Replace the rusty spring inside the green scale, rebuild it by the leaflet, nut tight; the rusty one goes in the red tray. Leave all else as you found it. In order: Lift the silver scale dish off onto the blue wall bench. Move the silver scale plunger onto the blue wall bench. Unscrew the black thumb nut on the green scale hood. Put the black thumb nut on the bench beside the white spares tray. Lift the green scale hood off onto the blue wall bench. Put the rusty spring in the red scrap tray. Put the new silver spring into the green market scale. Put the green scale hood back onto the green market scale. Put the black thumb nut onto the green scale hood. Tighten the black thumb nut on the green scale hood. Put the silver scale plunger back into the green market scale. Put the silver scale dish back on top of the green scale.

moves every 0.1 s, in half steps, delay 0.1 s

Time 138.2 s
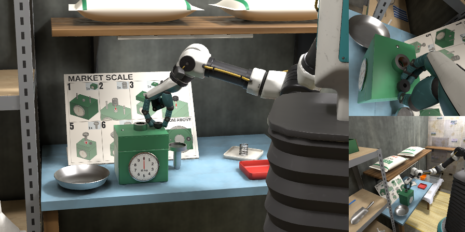C515 R491614658500600500405500531024t513527624i524566625m505565625r490543556l478541551e588580618

R504504502499578498500i500503500
R504502502500604500500t501498500r500499502l500499502
R506502500500618500500t501498500m501502500r500498506l500499503
R503502500502624499500t501499500i500501500r500499505l500499503
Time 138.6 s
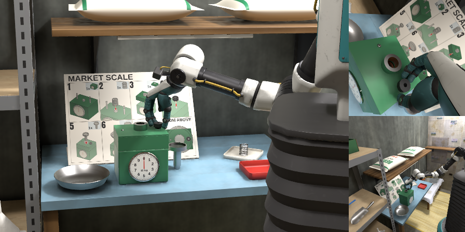C515 R492615658500600498445501583030t514524624i524570625m506569625r490542558l478541553e578586606

R503502500502626499500t501499500r500499503l501499505
R502500499502622499500r500500502
R502500499502620499500r500500502l501499504
R502500499503612497500r500500502l500500502
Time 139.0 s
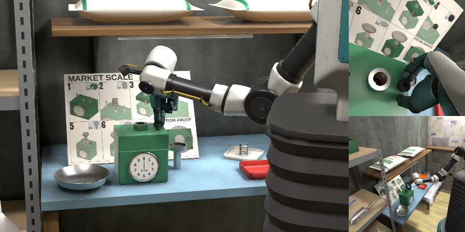C515 R491615658499600498529502596032t515523624i524570625m506570625r490541563l479539558e557580597

R503498500502592496500r500500502l500500502
R504498502500574497500r500500502l500500501
R504500502500566500500
R504500499500556500500r500499501
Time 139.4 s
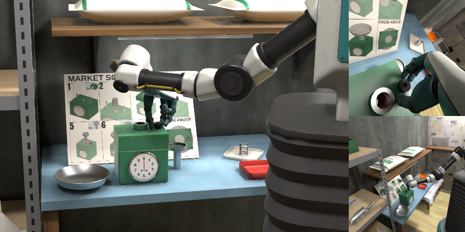C515 R491615658499600500577501563032t515523624i524570625m506570625r490541565l479539559e541565599

R504500499500532500500r500499501
hold
hold
hold
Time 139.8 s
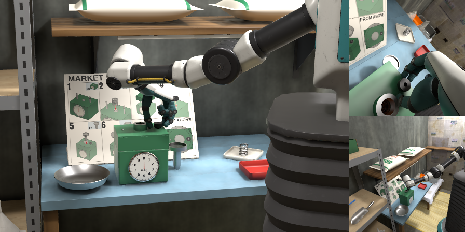C515 R491615658500600500586500552032t515523624i524570625m506570625r490540566l479539559e537559600

R506500500500498500500t500508500i500492500m500492500
R506500500500496500500t500503500i500499500m500499500
Rt501511498i500495499m500496499r500500498l500500498
R504502499500496500500t500504500i500499500m500495500r500500501l501500500
